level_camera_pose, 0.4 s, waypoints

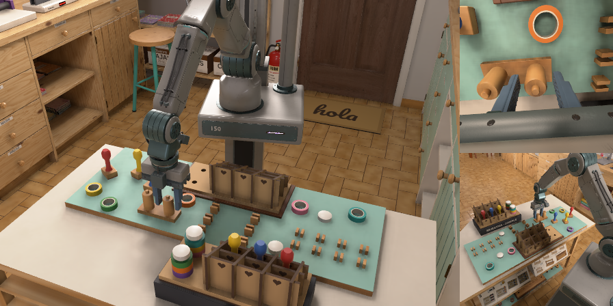R -157 726 872, 0 100 0, 93 0 -37, 46. Base. Camera 1592, 0 55 83, 100 0 0
R461681468500600500593500463046 B500500500

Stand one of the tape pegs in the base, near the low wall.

R461682468499600500593500463006
